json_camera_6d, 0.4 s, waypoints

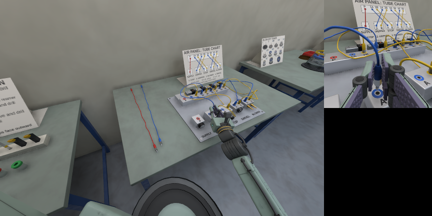R 293 8 616, 4 -63 78, 100 2 -4, 11. Base. Camera 1354, 0 -72 -69
{"arm": {"position": [0.293, 0.008, 0.616], "rotation": [-0.007, -0.779, -0.627, 0.999, 0.020, -0.037], "gripper": 0.011}, "base": [0.000, 0.000, 0.000]}

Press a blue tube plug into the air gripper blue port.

{"arm": {"position": [0.293, 0.014, 0.622], "rotation": [-0.007, -0.779, -0.627, 0.999, 0.021, -0.037], "gripper": 0.000}, "base": [0.000, 0.000, 0.000]}
